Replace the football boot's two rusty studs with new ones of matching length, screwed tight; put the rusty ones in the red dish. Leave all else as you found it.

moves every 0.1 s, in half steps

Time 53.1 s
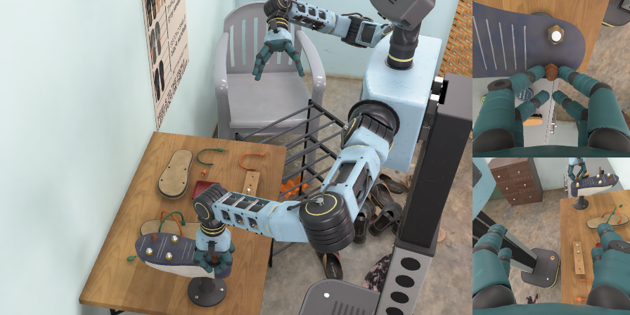C542 R528731603499551414403519512112t519434631i519566631m481566631r481434631e597733666 L484790474500600500600500493014t518515631i519485631m481491629r481509629e542706433

Li500509497
L506498500500476500500
L515498501500432500500
L520498503500390500500
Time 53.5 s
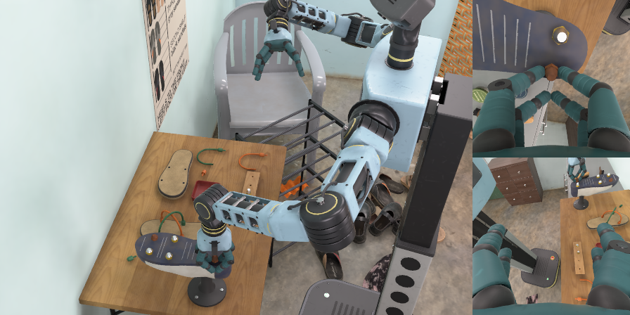C542 R528731603499551414403519512112t519434631i519566631m481566631r481434631e597733666 L485790474500600500599500513014t518515631i519485631m481492628r481507629e543705433

L523498508500366500500
L523496512500356500500
L520496515500352500500
L516498520500350500500
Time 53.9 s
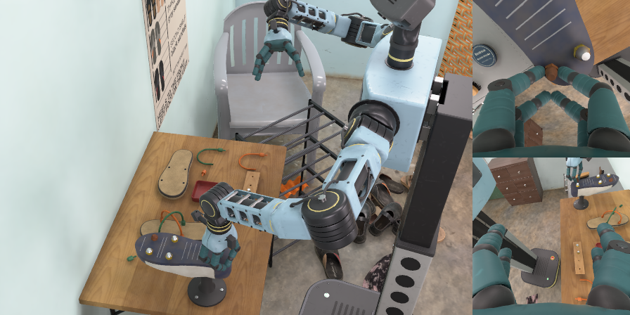C542 R528731603499551414403519512112t519434631i519566631m481566631r481434631e597733666 L487790475500600500568500573014t518515631i519485631m481492628r481507629e543703433

L513498523500350500500
L509498524500352500500
L503498522500352500500
L500496519500376500500
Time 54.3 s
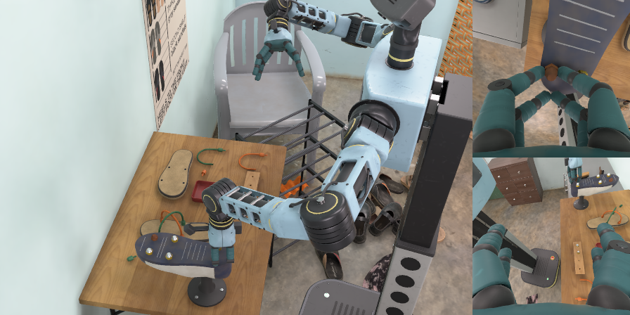C542 R528731603499551414403519512112t519434631i519566631m481566631r481434631e597733666 L489790479500600500492500600014t518515631i519485631m481492628r481507629e543705433

L500492513500420500500
L502486507500460500500
L503478503
L502468501
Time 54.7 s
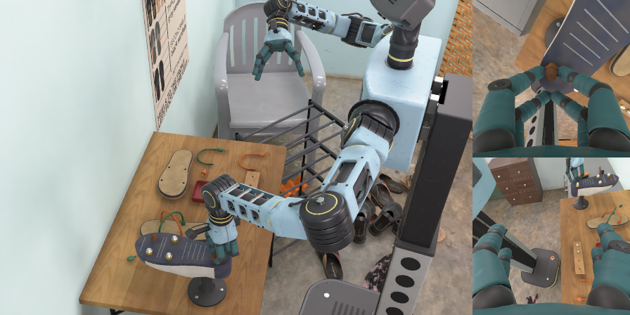C542 R528731603499551414403519512112t519434631i519566631m481566631r481434631e597733666 L489788480500600500458500591014t518515631i519485631m481492628r481507629e542705433

L502454501
L502456501
L504468499
hold
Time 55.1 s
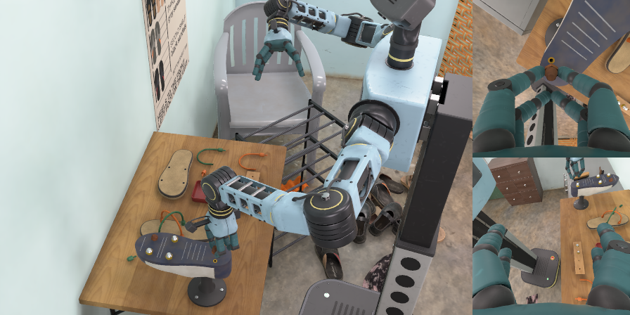C542 R528731603499551414403519512112t519434631i519566631m481566631r481434631e597733666 L489782480500600500458500591014t518515631i519485631m481492628r481507629e544702433

hold
L502498501
hold
L501498504501498503500
L502490520504490514500
